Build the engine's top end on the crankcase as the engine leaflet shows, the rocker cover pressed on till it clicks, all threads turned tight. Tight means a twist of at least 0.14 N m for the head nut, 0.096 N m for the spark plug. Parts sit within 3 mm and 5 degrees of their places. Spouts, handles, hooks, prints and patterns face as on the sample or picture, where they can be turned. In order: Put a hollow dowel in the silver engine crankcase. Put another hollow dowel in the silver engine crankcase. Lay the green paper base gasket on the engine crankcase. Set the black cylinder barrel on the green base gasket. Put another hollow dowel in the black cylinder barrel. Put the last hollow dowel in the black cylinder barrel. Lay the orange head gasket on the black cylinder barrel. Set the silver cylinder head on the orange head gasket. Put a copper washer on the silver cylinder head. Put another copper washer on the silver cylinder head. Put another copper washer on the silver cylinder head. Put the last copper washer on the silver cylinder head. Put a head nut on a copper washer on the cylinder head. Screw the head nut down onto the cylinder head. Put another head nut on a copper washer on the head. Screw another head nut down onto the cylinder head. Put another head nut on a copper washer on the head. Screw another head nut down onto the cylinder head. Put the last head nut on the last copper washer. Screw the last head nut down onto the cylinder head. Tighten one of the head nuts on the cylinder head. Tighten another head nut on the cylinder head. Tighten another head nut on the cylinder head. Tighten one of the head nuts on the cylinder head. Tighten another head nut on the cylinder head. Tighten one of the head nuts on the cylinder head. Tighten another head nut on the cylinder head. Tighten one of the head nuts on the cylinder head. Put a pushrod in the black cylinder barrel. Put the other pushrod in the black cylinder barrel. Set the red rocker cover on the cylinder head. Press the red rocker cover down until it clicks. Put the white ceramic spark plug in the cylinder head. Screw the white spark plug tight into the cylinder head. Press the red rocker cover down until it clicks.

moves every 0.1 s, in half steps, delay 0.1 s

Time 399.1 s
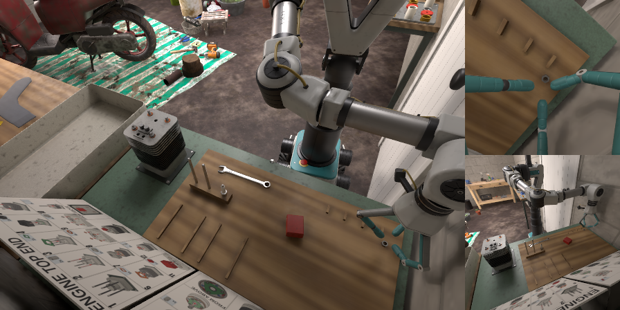C551 R580658302499600500592501461026t500481667i517509667m483510667e521589373

Rt500502499i497498499m503499499
Rt500498502i502501502m498502502
R503502504500494500500
R504510505500486500500i503502502
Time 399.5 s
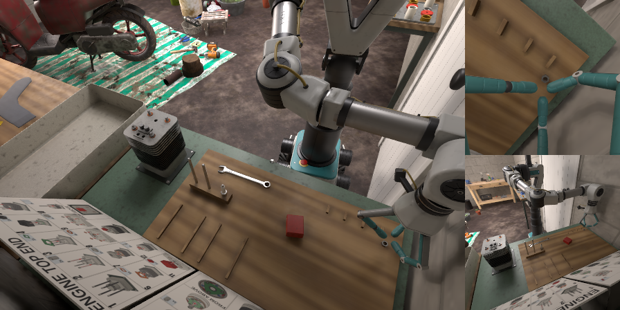C551 R580658302500600500592500461019t500484666i514508666m487508666e521589373

R506520505500476500500m499500501
R507528504500468500500
R507536504500470500500
R507544504500478500500
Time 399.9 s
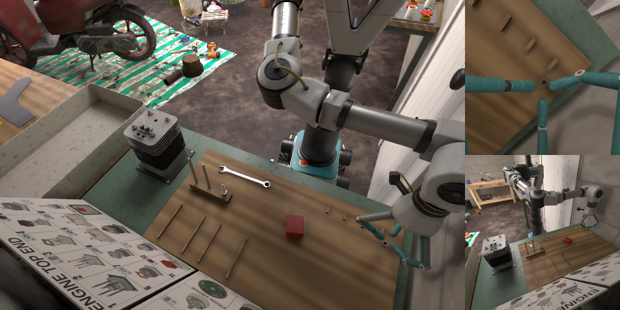C551 R580661303500600500596500473022t500483667i515509667m485509667e521590373

R504544505500486500500
R504536502
R502522501
hold
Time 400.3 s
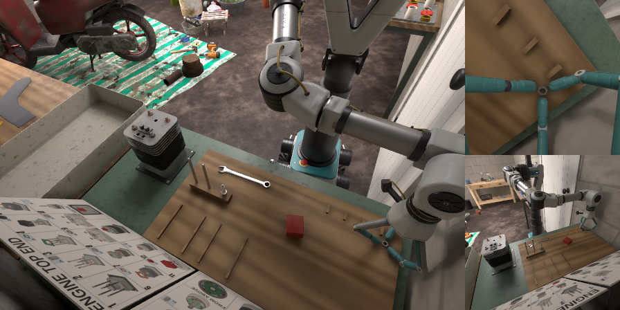C551 R581668303500600500598500481022t500483667i515509667m485509667e522593374

hold
Rt500499501
Rt500504501i496498500m504498500
hold
Rt500504501i496498500m504497500
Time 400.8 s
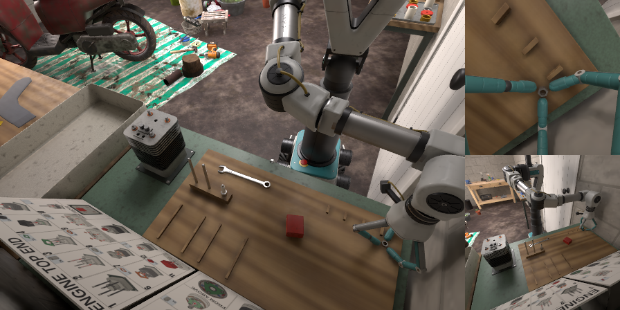C551 R581669303500600500598500481020t500484667i514508667m486508667e522593374

R504502502t500500501i499499500m501499500
Rt500502499i497498498m504498498
Rt500503499i496498498
hold
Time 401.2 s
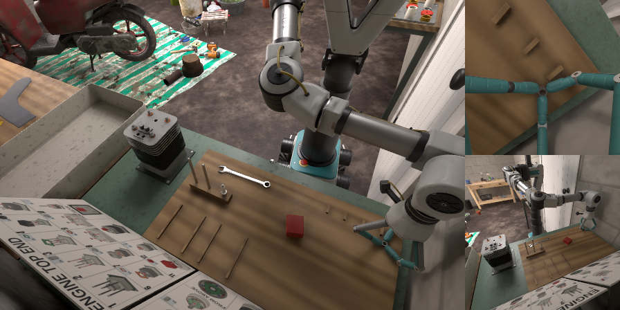C551 R581669303500600500598500481012t500488667i511506667m489506667e522593374

hold
Rm503498499
hold
hold
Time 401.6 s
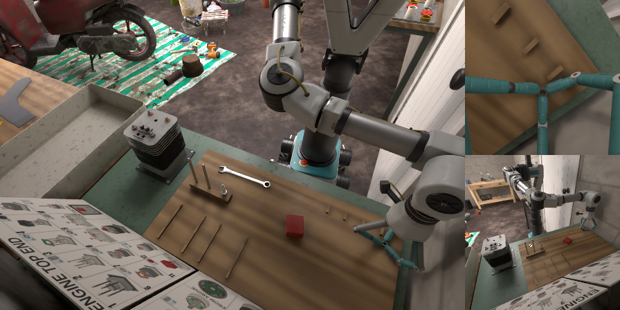C551 R581669303500600500598500481010t500489666i510506667m490506667e522593374

R504496502
R504492502
R504486502
R502482501
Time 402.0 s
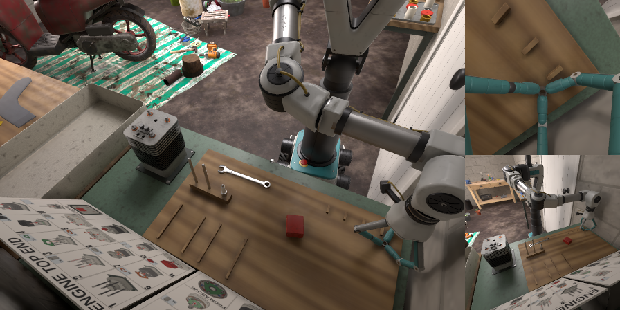C551 R581669303500600500598500481010t500489667i510506667m490505667e522593374

R501480503i498498499
R501482503m503499498
R502486501
hold
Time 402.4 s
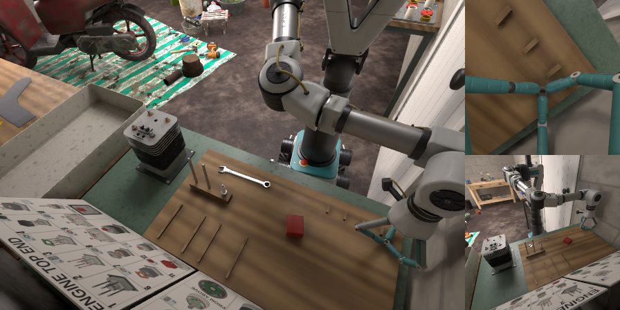C551 R581666303500600500598500481010t500489667i510506667m490505667e522592374

hold
hold
R495494506e489494499
R485490512500498500500
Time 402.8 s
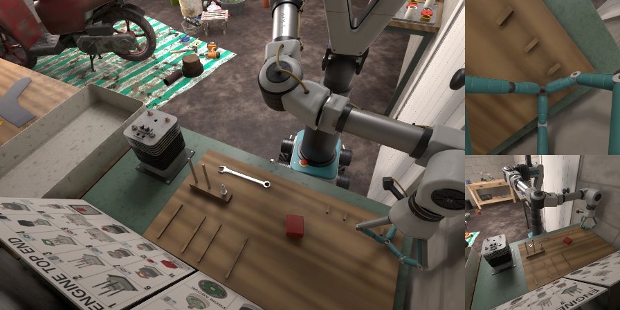C551 R581665303500600500598500481010t500489667i510506667m491505667e522592374

R467482521500494500500
R450476530500492500500
R437468539500488500500
R427464545500486500500
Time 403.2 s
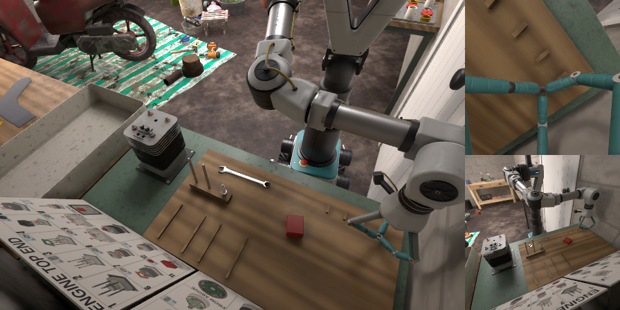C551 R575662306500600500599500484010t500489667i510506667m491505667e515591375

R421462547500486500500
R419462548500486500500
R418462550502486501500
R418460550502486501500e415480537
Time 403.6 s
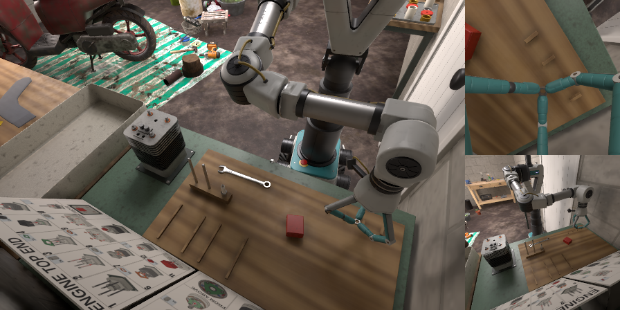C551 R562657314500600499600500492010t500489667i510506667m491505667e500591380

R418460550502486501500
R416460549502484501500
R418460550502484501500
R417460547502484501500
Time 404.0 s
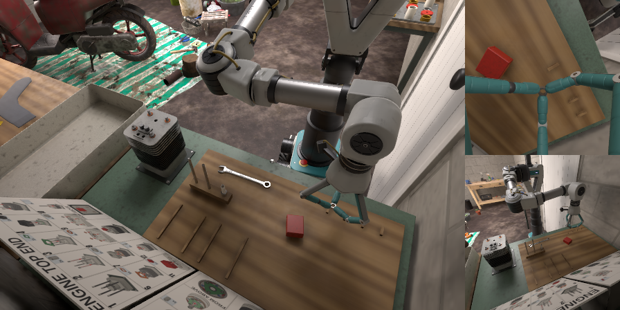C551 R548651322500600500600500501010t500489667i510506667m491505667e486588387

R419460548502486501500
R419460548502486501500
R418460550500486500500
R418460550500486500500t500502498i497499499m502499499
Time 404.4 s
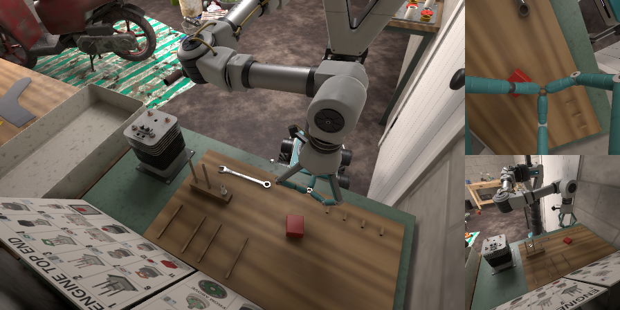C551 R535644329500600500600500509010t500489667i510506667m491505667e474585395

R418460550499486502500
R418462550501484503500
R418462550502484501500
R418464550502484501500t500501501i498499500m502499500e443470570
